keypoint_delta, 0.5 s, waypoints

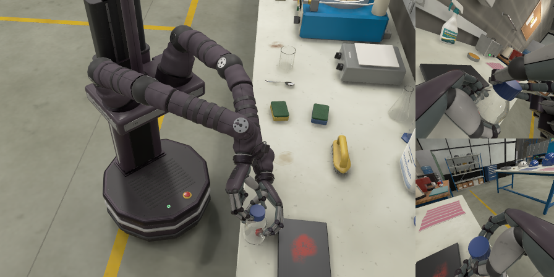R 137 1073 746, 46 71 -53, -76 0 -66, 44, tips 15 9 140, 24 68 141, 7 67 141, -9 37 57, -23 35 52. L 144 1149 746, -52 42 -74, -82 0 58, 61, tips 15 -3 140, 21 -79 141, 4 -80 141, -13 -79 136, -28 -75 121. Camera 1209, -1 71 70, 100 1 0

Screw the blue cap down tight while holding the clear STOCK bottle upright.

R472502445520499635593501569t500499500i500510500m500511500r500497511l500496509 L499499500512502491489502508t498471496i499518496m500511497r500505499l500500500
